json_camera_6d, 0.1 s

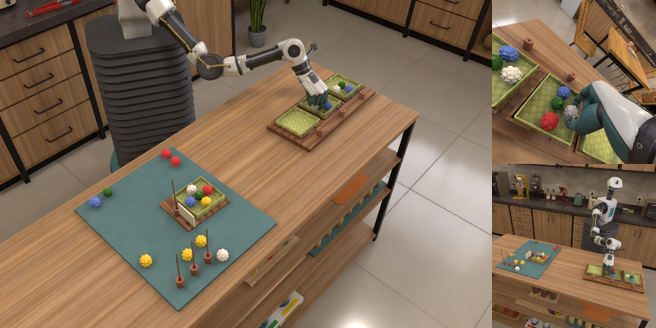R 254 -217 1702, 0 71 71, 75 46 -47, 14, tips 15 27 124, 15 67 125, 7 44 64, -10 42 57, -22 41 52. Base. Camera 1095, 0 -71 -71
{"arm": {"position": [0.254, -0.217, 1.702], "rotation": [0.658, -0.535, 0.530, 0.753, 0.465, -0.466], "gripper": 0.014, "thumb": [0.015, 0.027, 0.124], "index": [0.015, 0.067, 0.125], "middle": [0.007, 0.044, 0.064], "ring": [-0.010, 0.042, 0.057], "little": [-0.022, 0.041, 0.052]}, "base": [0.000, 0.000, 0.000]}

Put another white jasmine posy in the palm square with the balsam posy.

{"arm": {"position": [0.255, -0.217, 1.703], "rotation": [0.658, -0.535, 0.530, 0.753, 0.465, -0.466], "gripper": 0.000, "thumb": [0.015, 0.031, 0.124], "index": [0.015, 0.064, 0.125], "middle": [0.007, 0.044, 0.065], "ring": [-0.011, 0.043, 0.057], "little": [-0.021, 0.040, 0.052]}, "base": [0.000, 0.000, 0.000]}
